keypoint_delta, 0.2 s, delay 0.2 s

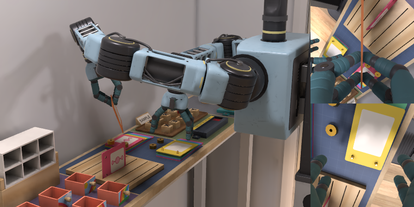R 48 547 1512, -11 99 3, 96 11 -25, 103, tips 19 -59 131, 19 59 131, -19 59 131, -19 -59 131. L -133 421 1439, 33 94 4, -94 33 -12, 0, tips 18 5 130, 19 -6 130, -19 -6 131, -19 5 130. Base. Camera 1455, 0 29 96, 100 1 0

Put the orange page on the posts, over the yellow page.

R522446508459464419440514532t500500500i500499500m500500500r500500500 L515517484529486537522479549t501472480i500541461m500542460r500460461 B500500500
